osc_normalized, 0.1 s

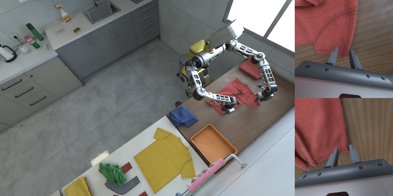R 486 -160 37, 0 0 -100, 99 -14 0, 33. L 594 169 37, 0 0 -100, 56 83 1, 35. Base. Camera 651 -923 1345, -49 18 -86, 55 82 -14

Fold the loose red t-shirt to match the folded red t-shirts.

[0.002, 0.000, -0.035, 0.000, 0.000, 0.000, 0.40, -0.001, 0.007, -0.032, 0.000, 0.000, 0.000, 0.36, 0.000, 0.000, 0.000]
